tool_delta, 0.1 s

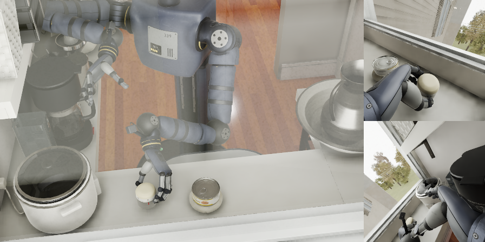R -276 975 1141, 45 35 -82, -87 0 -49, 96, tips 15 -12 123, 21 106 124, 4 106 125, -13 107 122, -28 104 102. L -161 1189 906, -41 67 -62, -80 6 60, 56, tips 14 -12 124, 21 -83 125, 4 -82 125, -13 -76 122, -27 -78 109. Camera 1253, -3 70 72, 100 5 0

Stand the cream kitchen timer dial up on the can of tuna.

R500500499500500500500t500500500 L522488462501500499485t501478497i500513499m500508499r500501500l500500500
